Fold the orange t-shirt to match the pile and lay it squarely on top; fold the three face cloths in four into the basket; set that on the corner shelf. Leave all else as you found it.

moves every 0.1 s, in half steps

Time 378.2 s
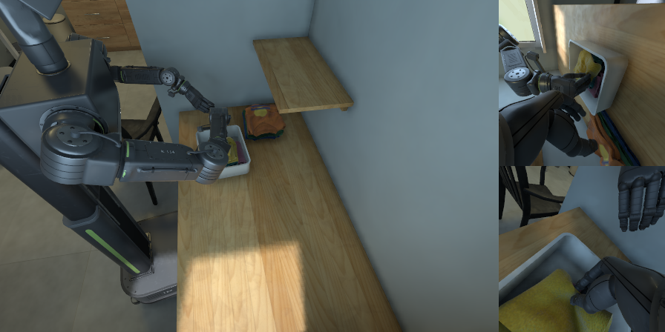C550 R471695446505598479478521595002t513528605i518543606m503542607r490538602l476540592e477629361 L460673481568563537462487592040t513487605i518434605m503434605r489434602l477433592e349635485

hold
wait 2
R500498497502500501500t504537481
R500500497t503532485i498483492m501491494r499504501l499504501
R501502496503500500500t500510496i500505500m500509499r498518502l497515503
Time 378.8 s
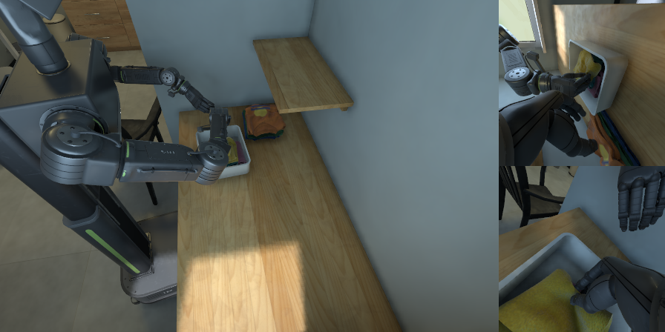C550 R471695445505598480478521595002t513528605i518543606m503542607r489539603l476541592e477629360 L460673481568563537462487592040t513487605i518434605m503434605r489434602l477433592e349635485

R501504496504500501500t499485500i500524500m500526499r499532502l499528502
R502504494504500501500t499475500i500530499m501526499r499529499l502529499
R500502493506500502500t499471500i499523498r501515498l502517498
R500502493506500502500t500478498i500511499m501511499r502507498l502509498
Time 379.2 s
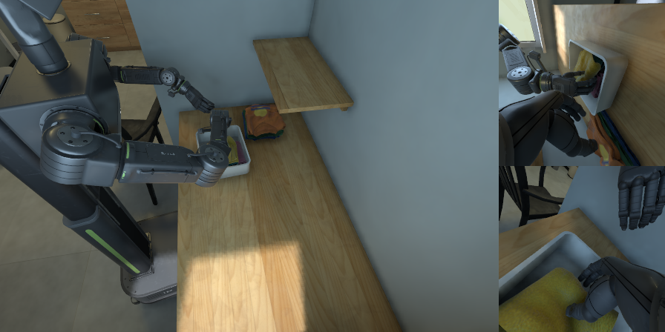C550 R472696445504598482478518596049t513509605i518572606m503568606r488570603l476571593e477630359 L460673481568563537462487592040t513487605i518434605m503434605r489434602l477433592e349635485

R500502493506500502500t500486497i500502499m500505499r502504499l501504499
R500502493506500502500t500496499l501503499
R500500490t500505501i500499500
R500500490506500502500t500508501
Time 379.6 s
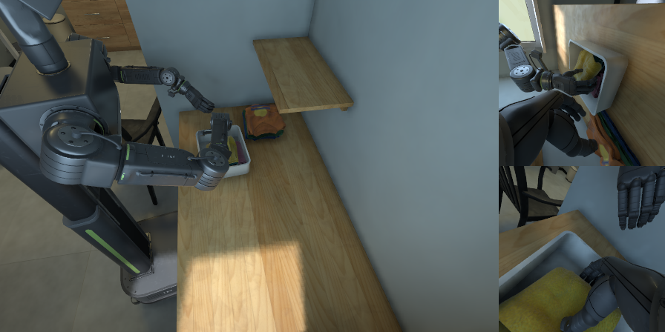C550 R472696444503599486478515596062t513499603i518574605m503573605r490574602l477575592e477631356 L460673481568563537462487592040t513487605i518434605m503434605r489434602l477433592e349635485

R501500488507500500500t500506501
R501500488
R502500487506500502500t500502500
R502500487506500502500t500502500
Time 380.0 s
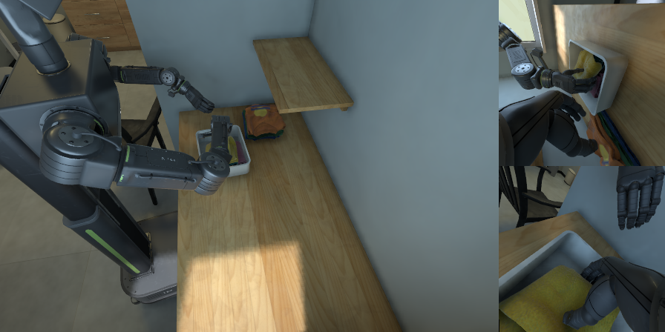C550 R472696443503599489478512597057t513504604i518573605m503573605r490574602l477575592e478632353 L460673481568563537462487592040t513487605i518434605m503434605r489434602l477433592e349635485

R503500485506500502500
R502500484504500501500
R502500484504500501500
R502500484506500502500
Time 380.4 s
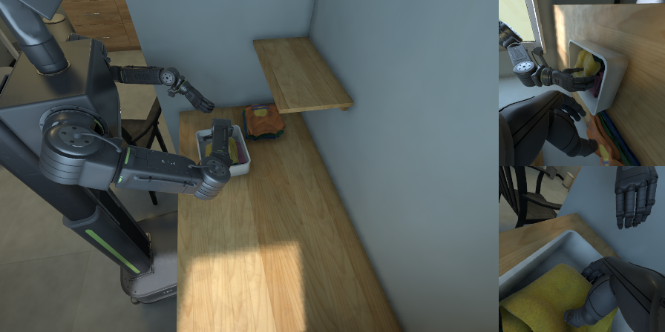C550 R473697440502600492478508597054t513507604i518573605m503573605r490574602l477575592e478632350 L460673481568563537462487592040t513487605i518434605m503434605r489434602l477433592e349635485

R503498485t500499500
R502498487504500501500t500498500
R503492490
R500486493
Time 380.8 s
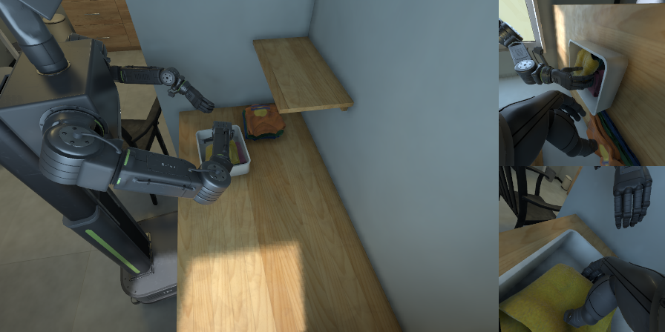C550 R473696438501600495478505597055t513506604i518573605m503573605r490574602l477575592e479633347 L460673481568563537462487592040t513487605i518434605m503434605r489434602l477433592e349635485

R500474493t500498500
R501466491
R502460487501500498500
R503458485502500497500
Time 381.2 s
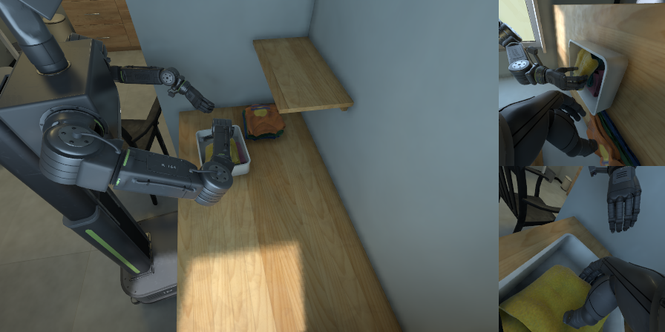C550 R474691437502600495478505597056t513505604i518573605m503573605r490574602l477575592e481631344 L460673481568563537462487592040t513487605i518434605m503434605r489434602l477433592e349635485

R503458482503500492500
R504460481504500491500
R504462478504500491500
R505464476504500491500
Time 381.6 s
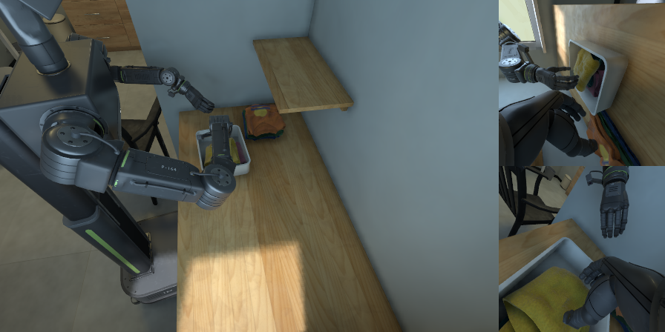C550 R475684434506600497478504597056t513505604i518573605m503573605r490574602l477575592e483628340 L460673481568563537462487592040t513487605i518434605m503434605r489434602l477433592e349635485

R504470478503500492500
R503478482502500494500
R501486488
hold
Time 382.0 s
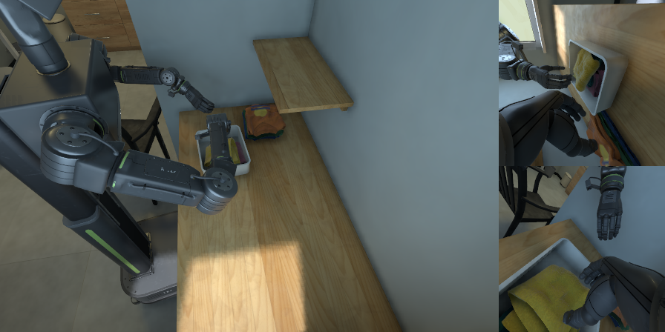C550 R476680432511599499478503598056t513505604i518573605m503573605r490574602l477575592e484627336 L460673481568563537462487592040t513487605i518434605m503434605r489434602l477433592e349635485

hold
hold
R499502502
R501506506500500503500
R502512511501500506500
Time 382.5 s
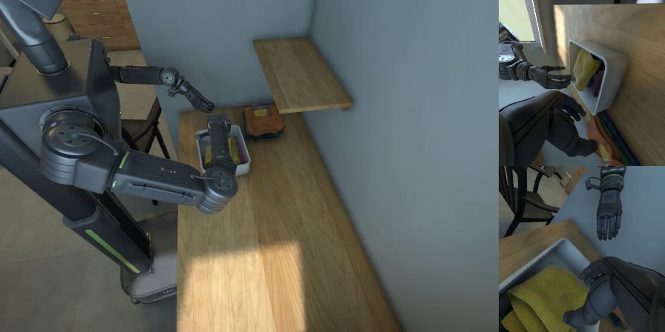C550 R476680432511599499478504598056t513505604i518573605m503573605r490574602l477575592e484627337 L460673481568563537462487592040t513487605i518434605m503434605r489434602l477433592e349635485

R502516514503500507500
R503520517503500510500
R504524518502500511500
R506526516502500511500
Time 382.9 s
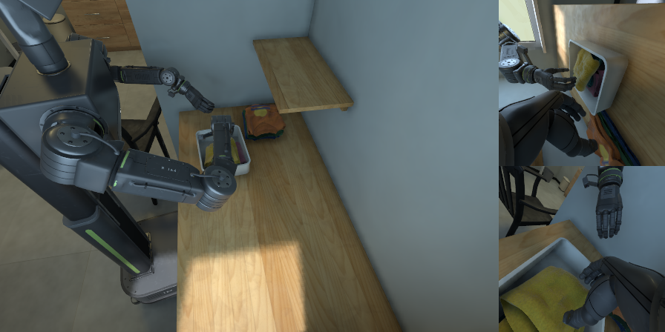C550 R476684435505600500478501598056t513505604i518573605m503573605r490574602l477575592e483628340 L460673481568563537462487592040t513487605i518434605m503434605r489434602l477433592e349635485

R505530511500500510500
R503532507
R502534504
R502530501
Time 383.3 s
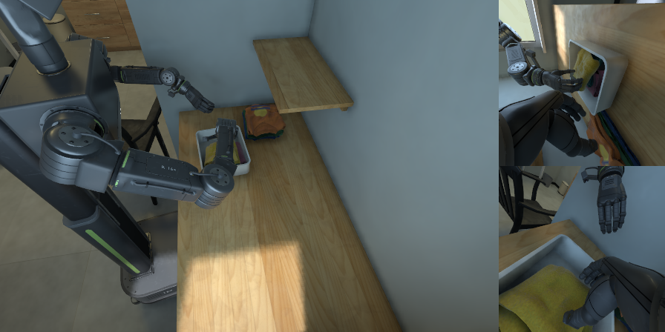C550 R477690437500600500478500597056t513505604i518573605m503573605r490574602l477575592e481631342 L460673481568563537462487592040t513487605i518434605m503434605r489434602l477433592e349635485

R503526500
R506518499
R511512498
R516506499
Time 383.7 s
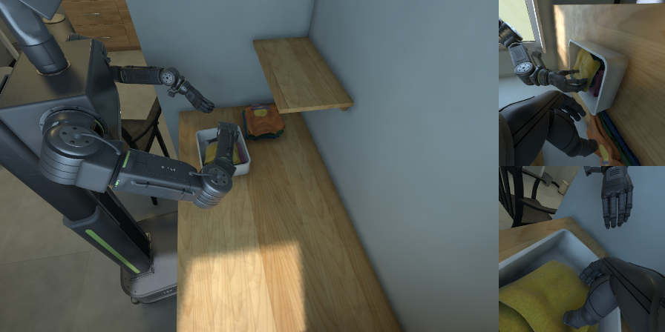C550 R478694438500600500478500597056t513505604i518573605m503574605r490574602l477575592e480632343 L460673481568563537462487592040t513487605i518434605m503434605r489434602l477433592e349635485

R518504498
R518504498
R514506498t500501500
R511510498t499501500
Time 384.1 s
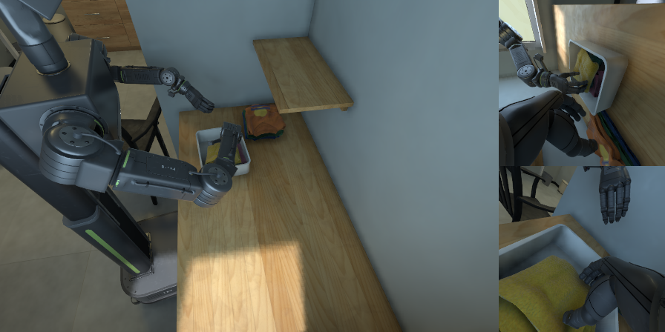C550 R481695438500600500478500598056t513505604i518573605m503574605r490574602l477575592e480632344 L460673481568563537462487592040t513487605i518434605m503434605r489434602l477433592e349635485

R507512497
R506512499
R504512498
R502510497
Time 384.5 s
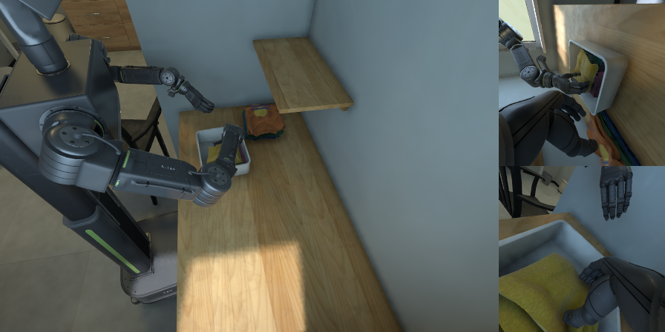C550 R482697438500600500478500598056t513505604i518573605m503573605r490574602l477575592e479633345 L460673481568563537462487592040t513487605i518434605m503434605r489434602l477433592e349635485

R500508497
R500506497m500500501
Rt498499500
hold
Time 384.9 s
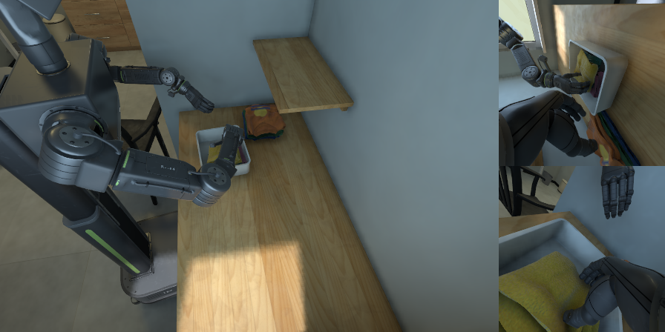C550 R483698438500600500478500598056t513505604i518573605m503573606r490574602l477575592e479633345 L460673481568563537462487592040t513487605i518434605m503434605r489434602l477433592e349635485

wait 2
R500494497501500498500m500501500e507492497
R501484496i500501500
R499472494501500496500t498499500
R499462494502500494500
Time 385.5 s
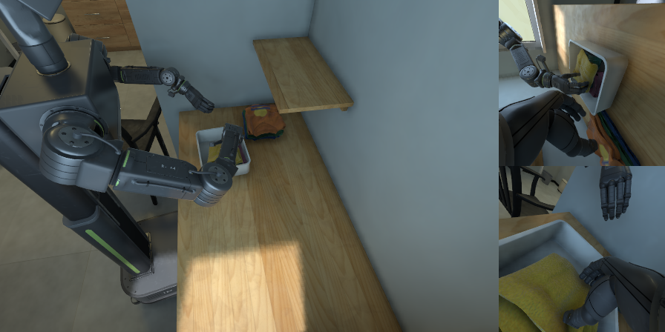C550 R483695438501600500478500598057t513505604i518574605m503574606r490574602l477575592e480632344 L460673481568563537462487592040t513487605i518434605m503434605r489434602l477433592e349635485

R497458493503500490500t498499500
R497458490504500488500i500499500
R495460487504500483500t501500500
R494462481506500482500t501501500m500499500
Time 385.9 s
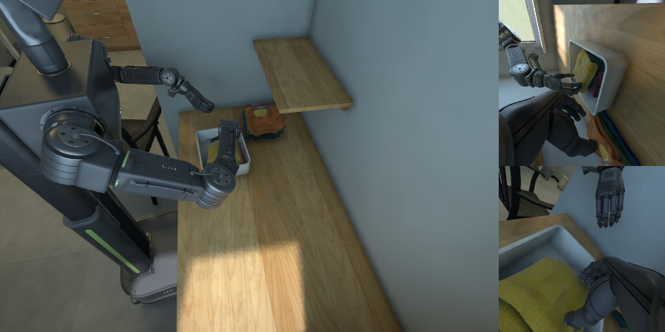C550 R483688437509600502478500598057t511504604i518574605m503574606r490574602l477575592e482629341 L460673481568563537462487592040t513487605i518434605m503434605r489434602l477433592e349635485

R493466473506500482500
R492468467506500482500
R490474463503500482500
R490478463503500482500
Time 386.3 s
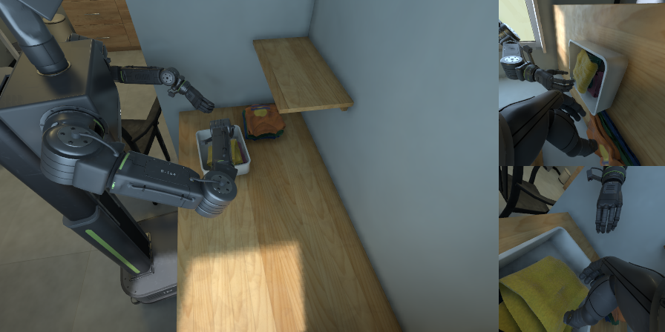C550 R482683432520598505478500598056t512505604i518573605m503573606r490574602l477575592e483628334 L460673481568563537462487592040t513487605i518434605m503434605r489434602l477433592e349635485

R491486469502500487500
R493490475503500490500
R494496484
R497498490
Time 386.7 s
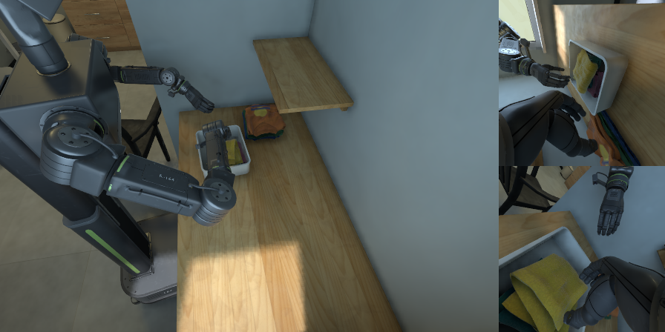C550 R481681427527596506478500598056t512505604i518573605m503573606r490574602l477575592e483628329 L460673481568563537462487592040t513487605i518434605m503434605r489434602l477433592e349635485

hold
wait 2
R498500499 L500500497
Re499488502 Le502494497
Re496482502 Le505484493
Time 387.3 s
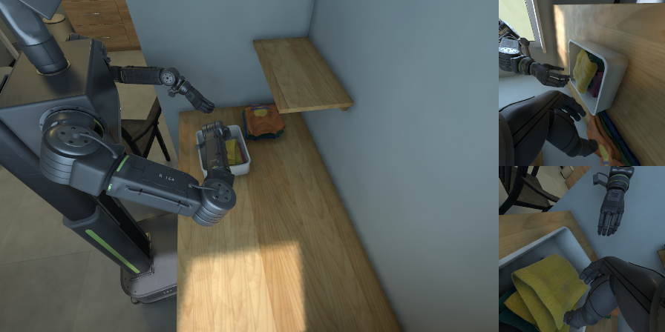C550 R481681427527596506478500598056t512505604i518573605m503573606r490574602l477575592e483628329 L460673481568563537462487592040t513487605i518434605m503434605r489434602l477433592e349635484

R500500497e493476503 Le504476491
Re490476503 Le504472491
Re488474503 Le505470489
Re488474503 Le507470490
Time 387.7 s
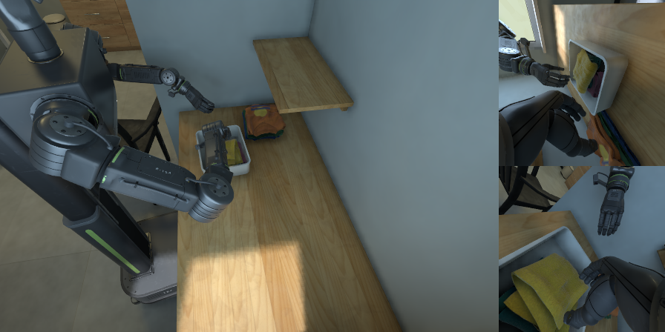C550 R481681427527596506478500598056t512505604i518573605m503573606r490574602l477575592e482624330 L460673481568563537462487592040t513487605i518434605m503434605r489434602l477433592e350630483

Re489476505 Le507472490
R500498497e489478505 Le506476492
Re492482504 Le505480493
R498496499 L498496499
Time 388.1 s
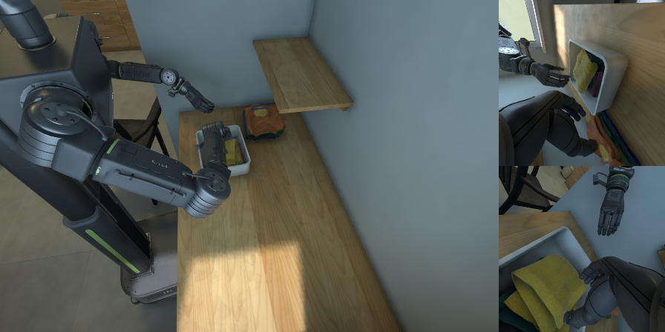C550 R481681427527596506478500598056t512505604i518573605m503573606r490574602l477575592e480620330 L460673481568563537462487592040t513487605i518434605m503434605r489434602l477433592e351626481

hold
hold
L500498497
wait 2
R500498490502498497500t501505500i500495500m500495500r500495500l500495500 L500498493t500494500i500505500m500504500r500505500l500505500
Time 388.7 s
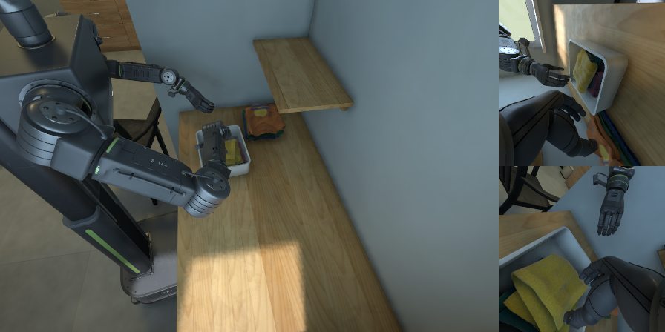C550 R481681427527596506478500598056t512505604i518573605m503573606r490574602l477575592e480619330 L460673481568563537462487592040t513487605i518435605m503434605r489434602l477433592e351625481

R499498484503498495500t501511500i500489500m500489500r500490500l500490500 L501502488
R499500474505498489500t500512500i500488500m500488500r500488500l500489500 L501504481t500495500i500505500m500504500r500505500l500504500
R497500466508498486500t500511500i500488500m500488500r500488500l500489500 L502508477499500502500t500497499m500501500
R499500460508496481500t500508500i500495500m500494500r500495500l500496500 L505512472t501490498i500505499m500502500
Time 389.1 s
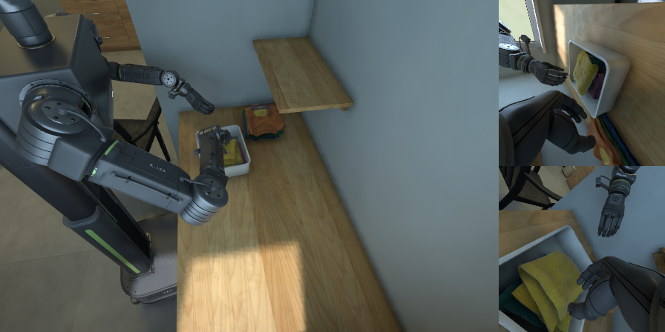C550 R481681423533594510477498597028t513518605i518559605m503559606r490560602l477561592e478620326 L460674478568564537462487592028t513481604i518440605m503439605r489439602l477438592e351626480

R497502456510496480500t500503500i500496500m500496500r500495500l500496500 L507516470499502502500t500499500i500501500m500500501
R497502456511496478500i500499500 L509518470499502502500t500495499i500503499m500502500
R497504456512496477500t500504499i500496499m500498499 L509520470498500503500t499504501i500498500m500501500
R499506460512494477500t500502500i500499500m500500499 L510520473
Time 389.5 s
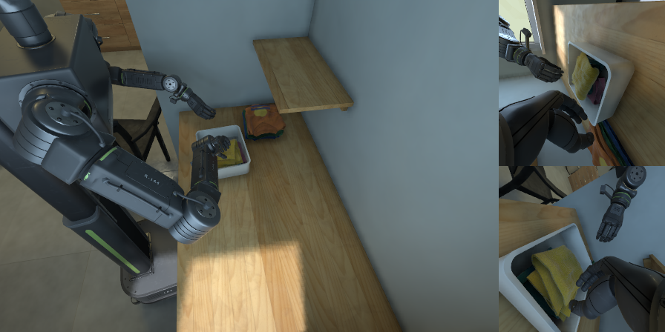C550 R481681416545588516474495596022t513522604i518556605m503556605r490557602l477559592e474623316 L462678473567565536463488592024t513478604i518442605m504440605r489439602l477438592e353630477

R500506463510496475500 L509522474498500503500
R499510467509496474500 L509522477
R498512469509498474500 L509524477497502500500
R498518472507500476500 L510524480
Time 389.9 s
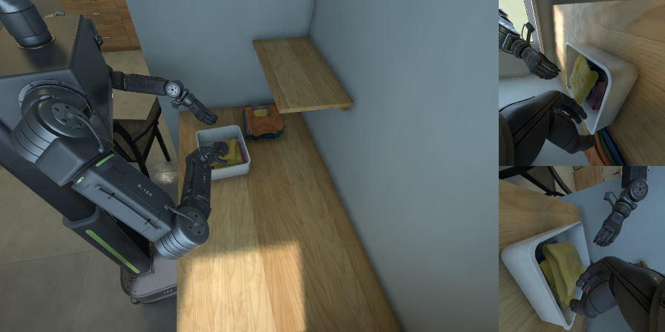C550 R482683411557579522471494595022t513522604i518556605m503557605r490557602l477559592e468627309 L464682469567566535463488592027t512480605i518441605m504440605r489439602l477438592e355633475

R497522473507500476500 L511526481
R498524479506500477500 L512524484
R499522484505500479500 L510522485
R498518489504500483500 L509518491
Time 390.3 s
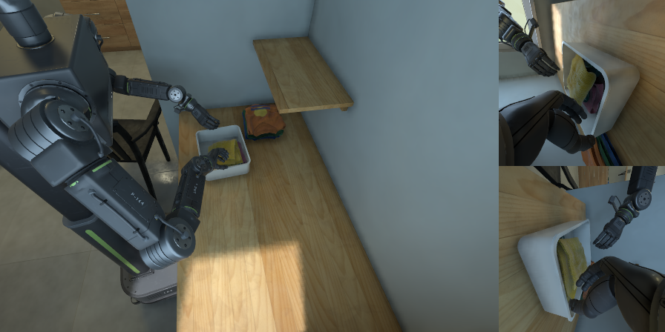C550 R482686408566571525470495595022t513522604i518556605m503557605r490557602l477559592e460631305 L466686467567566535463489592027t512480605i518441605m504440605r489439602l477438592e358636473

R497514490502500487500 L505514493
L502508497
hold
hold
